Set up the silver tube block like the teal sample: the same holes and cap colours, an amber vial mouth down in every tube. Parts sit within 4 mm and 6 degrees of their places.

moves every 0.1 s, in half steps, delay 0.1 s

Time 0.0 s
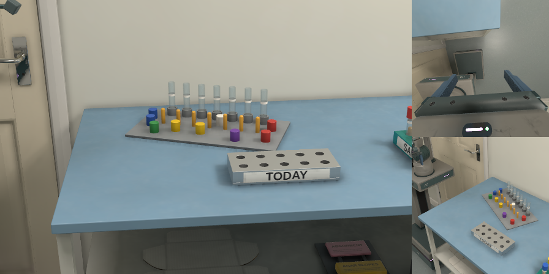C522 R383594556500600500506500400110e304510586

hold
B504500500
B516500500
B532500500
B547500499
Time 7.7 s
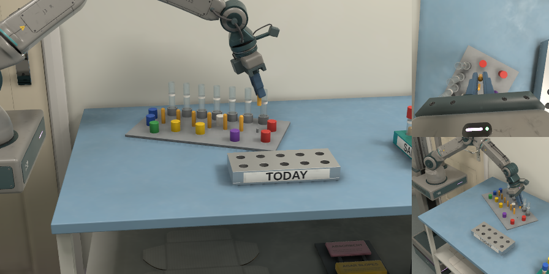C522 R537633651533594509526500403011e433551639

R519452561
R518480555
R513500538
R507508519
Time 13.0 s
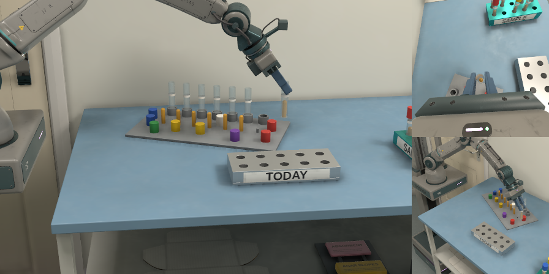C522 R554627633559581504506500400019e435550634

R543492386500510500500
R544492388500510500500
R544494388500510500500
R542498391499510498500
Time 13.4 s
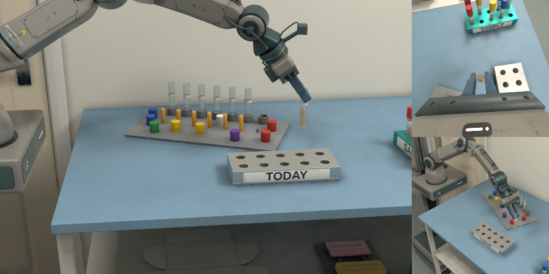C522 R562625610559581500500500400019e442555624

R536508405499508498500
R529516424499506498500
R517516456
R508510483
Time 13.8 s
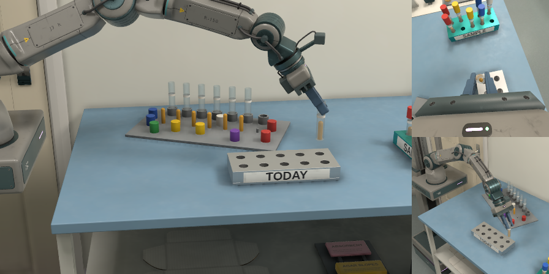C522 R569628592559581497494500400019e448563613

R502506499500500500500
R500504500
hold
hold
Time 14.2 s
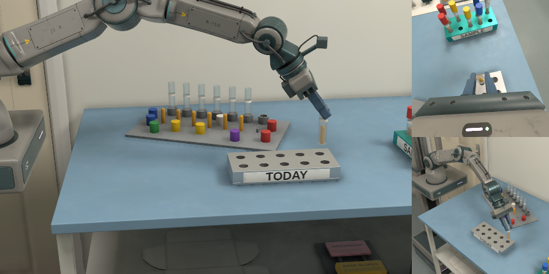C522 R569629592559581497494500400019e449565611

hold
hold
R495516504
R491530505
R493530504
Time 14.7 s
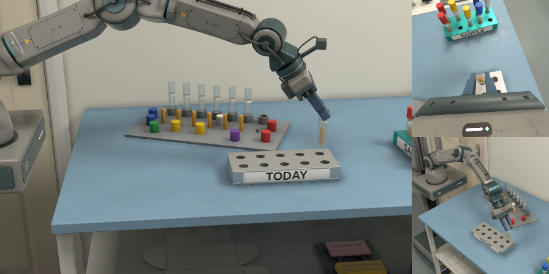C522 R569631592559581497495500400019e449565611

R498516501
R500514500
R500518500
R500526500
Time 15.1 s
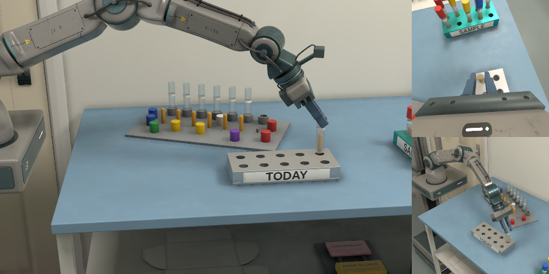C522 R568635592559581497494500400019e449565612

R500532500
R500530500
R500522500
R500510500
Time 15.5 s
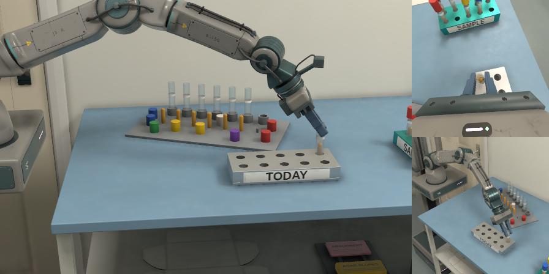C522 R568641592559581496494500400019e450568612

hold
R500500500
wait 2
R500500500500500500513
hold
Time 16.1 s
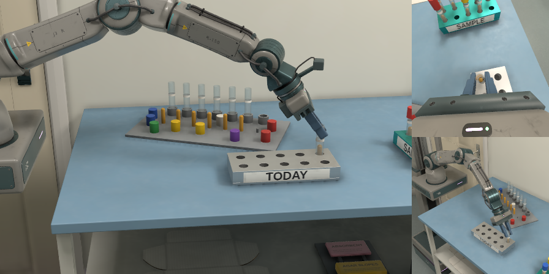C522 R568642592559581497494500400019e450568612

hold
hold
R500484500
R498458501
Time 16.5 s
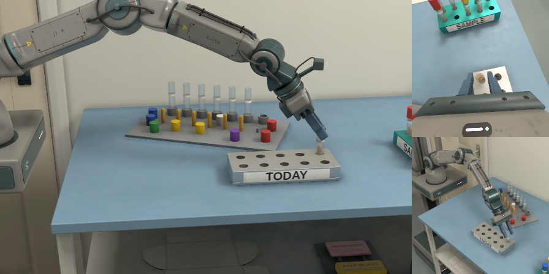C522 R568642592559581497494500400032e450568612

R487442514501498502500
R466450543500496506500
R447472569498492509500
R433492589499490511500e460444559
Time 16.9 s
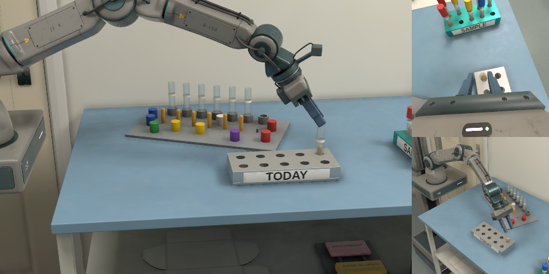C522 R566633595558582497495500400032e447562614

R428506593499488513500e460452559
R428516593500488515500
R430520590498488515500
R430522590498488515500
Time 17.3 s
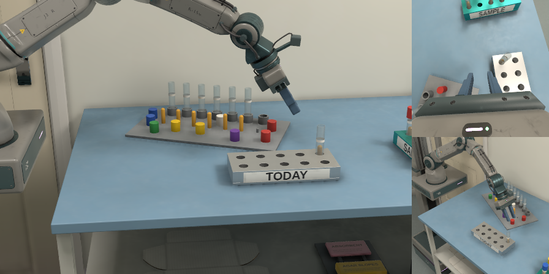C522 R552633613551586501503499400032e439552625

R430524592498488515500
R430526590500488515500
R429530588500488515500
R432534585499488513500
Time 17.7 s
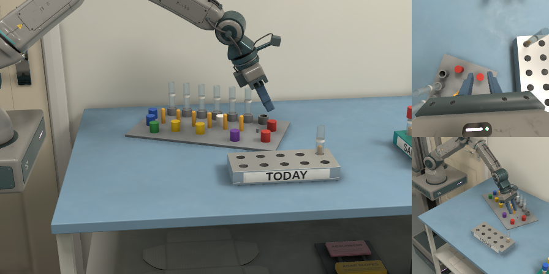C522 R539637632542590504511499401032e433547634

R440536577499490511500
R451540563499494511500
R468532542500496506500
R484522519
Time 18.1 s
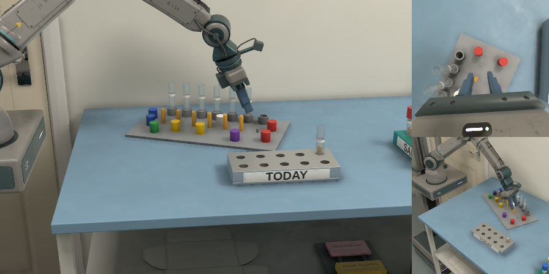C522 R527644647535593506518499402032e428546641

R497510503
R501506498
hold
hold
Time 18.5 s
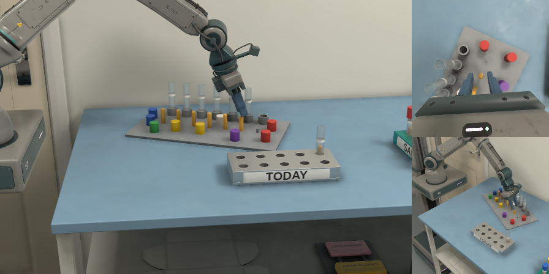C522 R525648650534594506519500402032e428547642

hold
hold
R499508498
R499516498
R499528498
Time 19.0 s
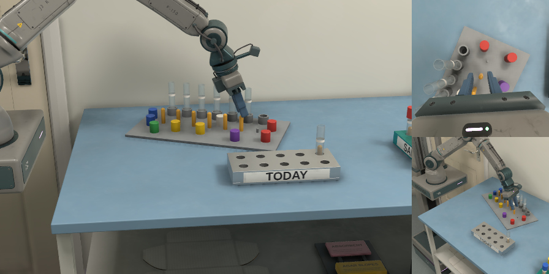C522 R525648650534594506519500402032e429547642

R500530500
R498522501
hold
R500500500
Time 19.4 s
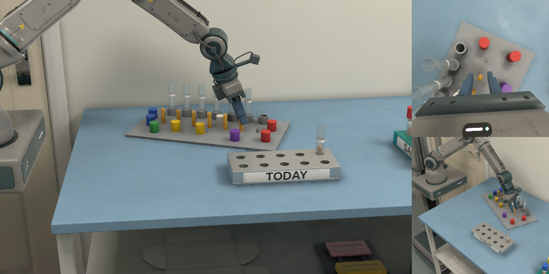C522 R525654650534594506519500402032e430549642

Re500504506
hold
hold
hold
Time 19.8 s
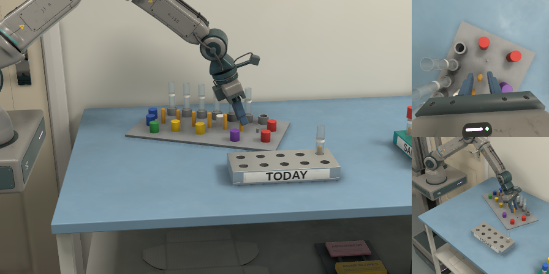C522 R525654650534594506519500402032e430550643

R500500500500500500477
hold
hold
hold
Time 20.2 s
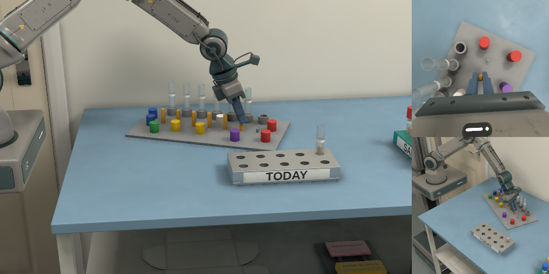C522 R525654650534594506519500402011e430550643

R500488500
R500466500
R501440502
R502424506
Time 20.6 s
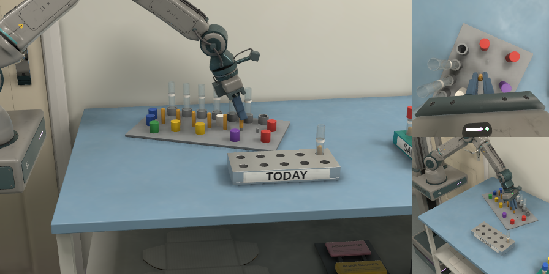C522 R525649650534594506519500402011e429548643

R505416519
R510414535
R516420550
R521430559
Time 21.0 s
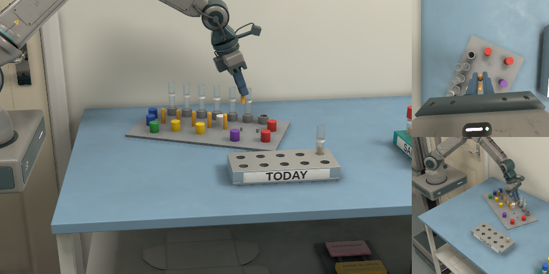C522 R526633655534594506519500402011e425543643

R521454561
R518480555
R513500538
R507506519
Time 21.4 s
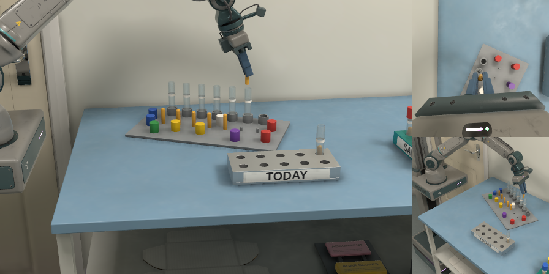C522 R530625666534594506519500402011e425547647

R503506503
R500506500
hold
hold
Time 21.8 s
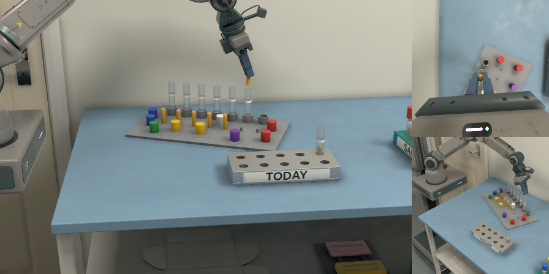C522 R531626668534594506519500402011e426549648

hold
R500504500
R499510502
R499518502
R498522501
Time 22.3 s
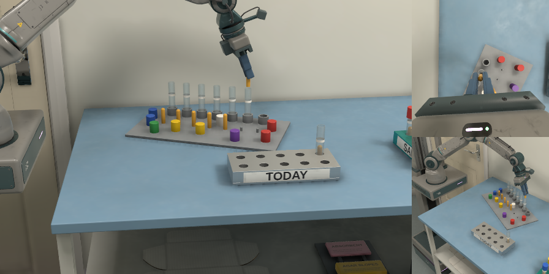C522 R531628668534594506519500402011e426549648

R500526500
R502528499e505512509
R500524500
R500518500
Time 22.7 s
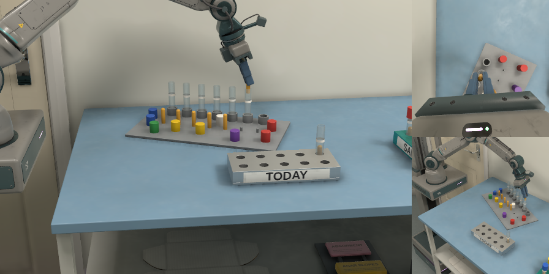C522 R531633668534594506519500402011e427550649

R499508498
hold
R500500500
hold
hold
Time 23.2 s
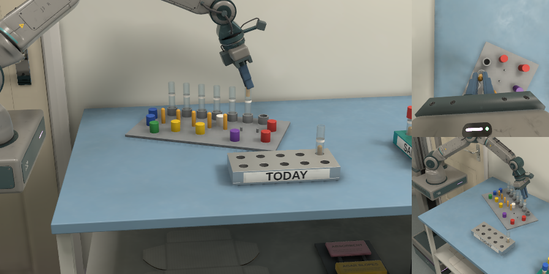C522 R531635668534594506519500402011e427551650

R500500500501500502521
hold
hold
hold
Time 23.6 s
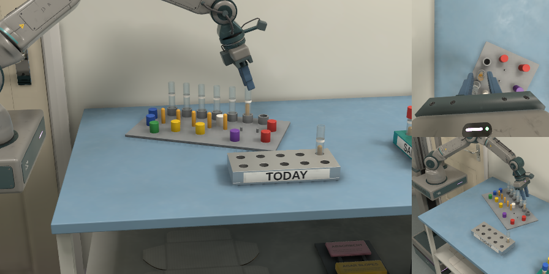C522 R531635668533594507519500402032e428552650

R500508500499496498500
R502524501500486494500
R502534501504478491500
R501532502503474489500
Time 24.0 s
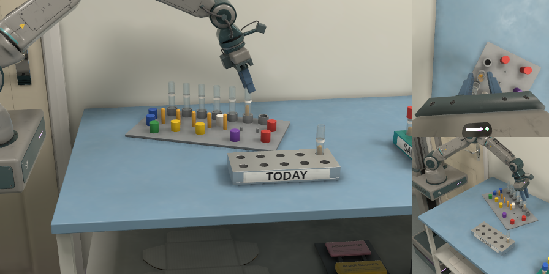C522 R531638668535593509525500403032e428552649

R500522500504480491500
R499512502501488496500
hold
R500498500500500500500
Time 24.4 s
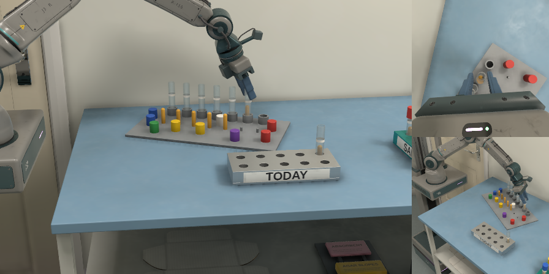C522 R531642668538591514536500407032e429550646

hold
hold
hold
R500500500500500500485
hold
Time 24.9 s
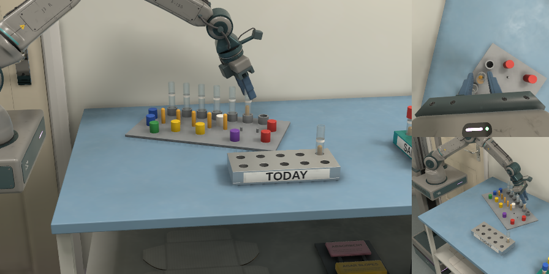C522 R531642668538591514536500407032e429550646

hold
hold
R500482500500500500497
R500452500
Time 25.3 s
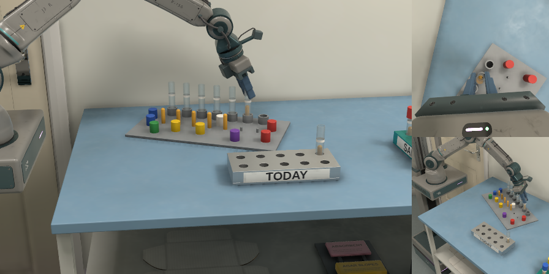C522 R531642668538591514536500407019e429550646

R506436478500502500500
R518448437500508500500
R530472400501514502500
R537484386501516502500
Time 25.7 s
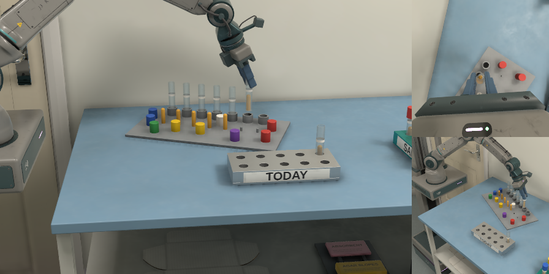C522 R532632664539591513534499406019e428546643

R536488382500518500500e522502459
R536490382500520500500e523506463
R538492382500520500500e524510460
R537494380500520500500e527512457
